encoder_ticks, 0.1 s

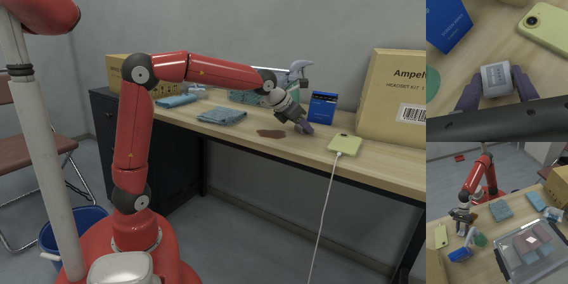R joints 50 4 -36 98 7 31 -6, 119 -570 770, 8 -73 -67, -99 -11 0, 48. Torso joints 141. Camera -624 -144 1062, 90 -14 -41, -15 -99 2
2621,2097,1637,3161,2130,2402,1979,48,141

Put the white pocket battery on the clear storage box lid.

2619,2094,1637,3168,2127,2392,1981,8,141
